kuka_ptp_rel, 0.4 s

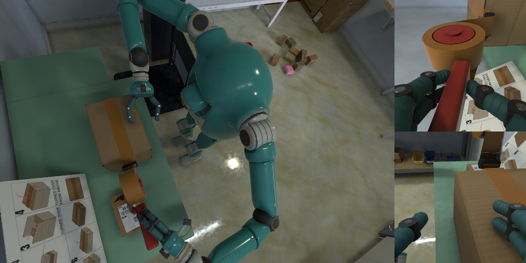R joints 81 73 -76 138 63 -20 103, 359 0 210, 20 85 -49, 98 -17 12, 80, tips 0 -49 145, 12 48 147, -12 48 147. L joints 12 65 14 95 141 -64 -75, 466 343 275, 45 -89 -10, 2 12 -99, 15, tips 0 14 143, 12 -19 148, -12 -19 148. Torso joints 468. Base. Camera 416 304 931, -31 -23 -92, -90 39 21

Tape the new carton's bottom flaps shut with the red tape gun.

R: PTP_REL {A1 -0.08, A2 0.11, A3 -0.12, A4 -0.01, A5 0.05, A6 0.17, A7 -0.21}
R: GRIP(76.4)
L: PTP_REL {A1 1.13, A2 -0.80, A3 -0.60, A4 0.85, A5 -0.58, A6 0.24, A7 -0.61}
L: GRIP(0.1)
L: SET_thumb({thumb_x 0.0, thumb_y 1.2, thumb_z 1.0})
L: SET_index({index_x 0.0, index_y 0.4, index_z -1.0})
